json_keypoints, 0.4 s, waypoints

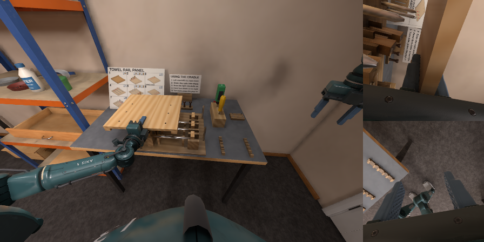R 510 -493 261, -2 0 -100, -49 -87 1, 62. L 558 229 156, 100 0 -2, 2 2 100, 12. Base. Head 5 40. Camera 115 8 538, 76 7 -64, 9 -100 0
{"right": {"points": [512.7, -492.9, 380.7, 530.6, -457.5, 260.2, 490.3, -528.9, 261.1]}, "left": {"points": [438.4, 229.5, 158.9, 558.7, 229.2, 172.3, 558.0, 228.7, 140.3]}, "base": [0.0, 0.0, 0.000], "head": [0.086, 0.698]}

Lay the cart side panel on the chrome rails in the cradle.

{"right": {"points": [511.8, -493.5, 381.0, 529.9, -457.9, 260.6, 489.5, -529.4, 261.3]}, "left": {"points": [453.9, 102.3, 157.2, 573.6, 100.5, 170.2, 574.1, 100.2, 150.2]}, "base": [0.1, 0.1, 0.000]}
